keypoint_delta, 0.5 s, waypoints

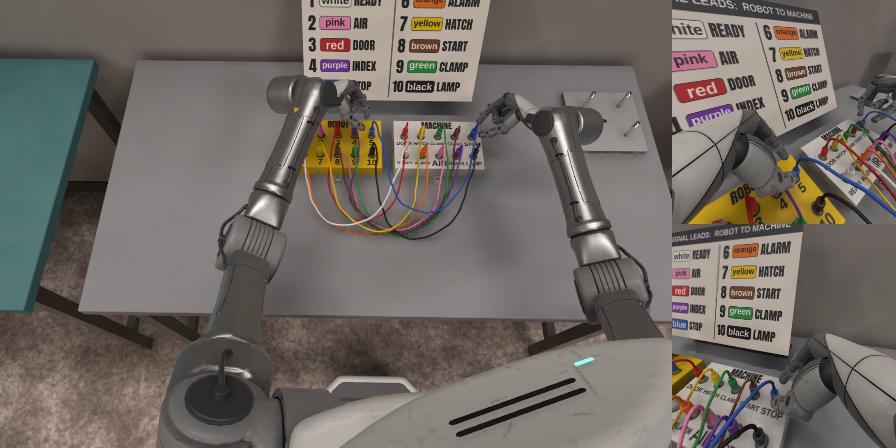R 352 952 667, -59 81 0, 1 0 100, 9, tips 16 32 134, 17 69 136, 7 47 80, -11 44 71. L 63 933 675, 53 82 -20, -33 -1 -94, 9, tips 16 -32 134, 16 -69 135, 7 -47 80, -11 -44 71. Base. Camera 1040, 0 92 40, 100 0 0

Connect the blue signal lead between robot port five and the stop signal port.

R528426487518512495519512504t500500500i499500500m500500500r500500500 L422429469488512516482512518t500501500i500500500m500500500r500500500 B500500500
